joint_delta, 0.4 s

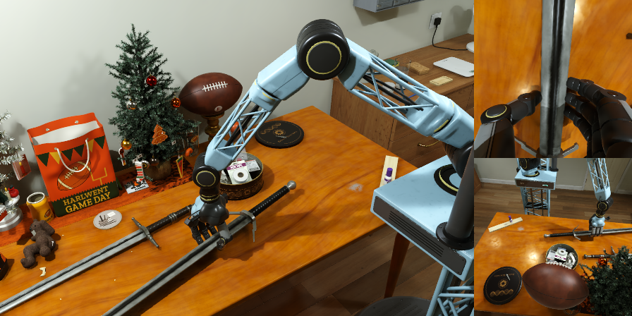R joints -54 52 0 94 0 34 41, 477 582 54, 0 0 -100, 97 23 0, 40, tips 0 -32 175, 30 31 178, 0 31 178, -30 31 178. Torso joints 533. Camera -437 1012 1060, 71 -41 -57, -52 -85 -3

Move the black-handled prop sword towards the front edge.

R440487474535532477601485t500520493i500487497m500488497r500488497
